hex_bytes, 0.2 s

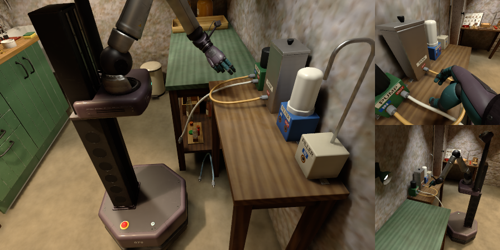R 171 460 988, 61 78 12, 19 0 -98, 41, tips 15 19 125, 23 74 126, 6 75 125, -10 40 66, -22 39 60. Base. Camera 1402, -4 62 78, 100 7 0

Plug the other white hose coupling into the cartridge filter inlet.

8028008058008008009258008008008008008008008008008008008008008008006B581A7FF
